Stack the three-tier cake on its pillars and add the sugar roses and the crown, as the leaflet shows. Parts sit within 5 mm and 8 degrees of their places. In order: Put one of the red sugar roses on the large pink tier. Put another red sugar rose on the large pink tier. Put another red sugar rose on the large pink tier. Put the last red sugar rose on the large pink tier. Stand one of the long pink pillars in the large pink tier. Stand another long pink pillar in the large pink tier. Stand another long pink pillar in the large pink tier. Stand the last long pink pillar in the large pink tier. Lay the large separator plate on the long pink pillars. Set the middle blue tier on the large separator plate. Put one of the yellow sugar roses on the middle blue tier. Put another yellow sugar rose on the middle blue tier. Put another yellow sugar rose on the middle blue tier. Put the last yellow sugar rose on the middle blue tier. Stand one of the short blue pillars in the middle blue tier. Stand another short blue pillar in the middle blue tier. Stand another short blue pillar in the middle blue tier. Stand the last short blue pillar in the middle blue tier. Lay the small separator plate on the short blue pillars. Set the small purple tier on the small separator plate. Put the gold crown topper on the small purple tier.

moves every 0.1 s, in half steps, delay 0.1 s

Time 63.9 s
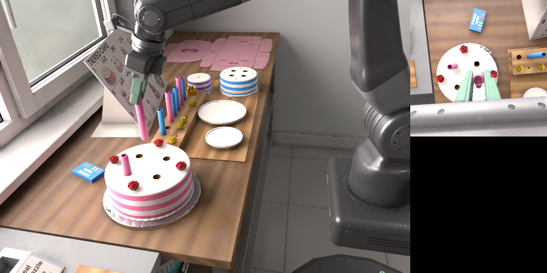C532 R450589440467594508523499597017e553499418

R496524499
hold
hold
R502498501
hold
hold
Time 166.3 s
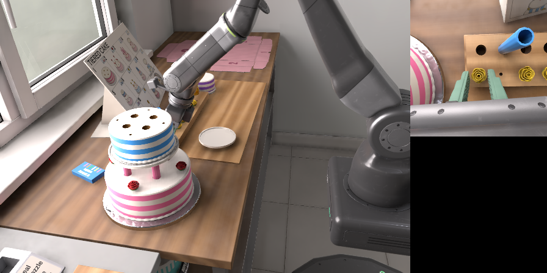C532 R462640478467594508523500597030e530514440

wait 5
R500498500
hold
hold
hold
R502498499500500500491
hold
hold
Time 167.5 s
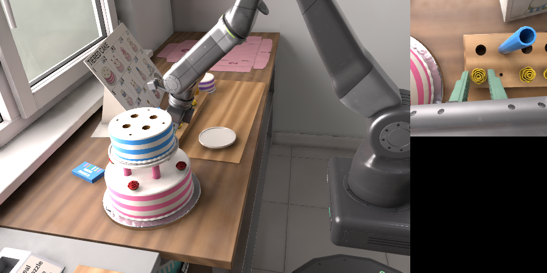C532 R461641478467594508523500597030e530514440

hold
hold
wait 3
R499478498
R499456498
R501432498
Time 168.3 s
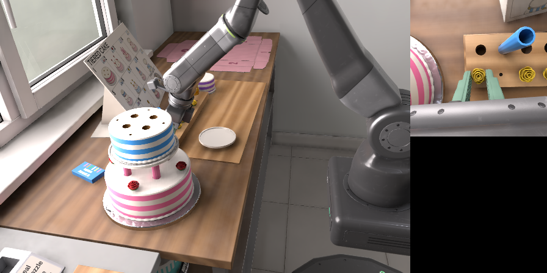C532 R461638478466594508523500597024e533512439

R501418498
R497404490
R492400479
R486402466
R481406454
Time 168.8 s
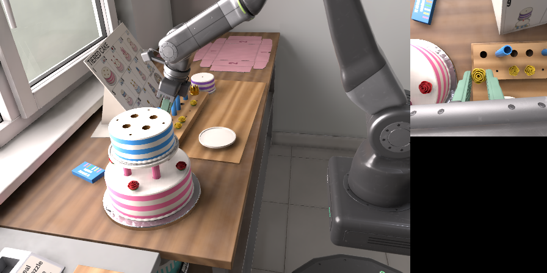C532 R460617476466594508523500597023e543505434

R475414443
R473420435
R470426430
R468430424
R467436420
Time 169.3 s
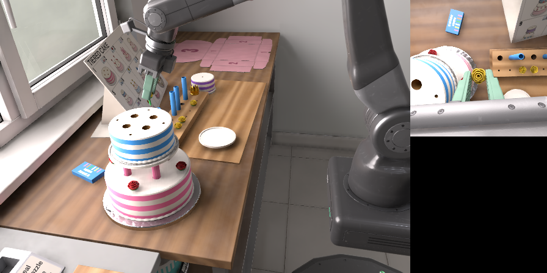C532 R452592459467594508523500597023e552500424

R466442418500500500500
R464448417
R464458417
R470484432
R479510450
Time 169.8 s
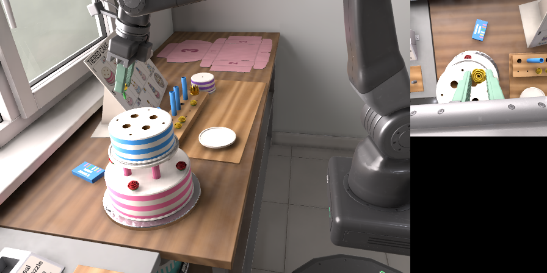C532 R444579439467594508523499597023e551500418

R490530474
R497538490
R502526499
hold
hold
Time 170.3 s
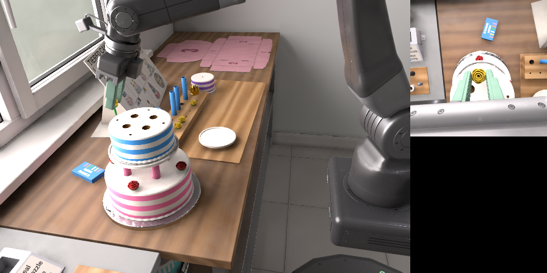C532 R440586431467594508523500597023e547502415

hold
hold
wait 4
R501506502
R501512502
R501518502
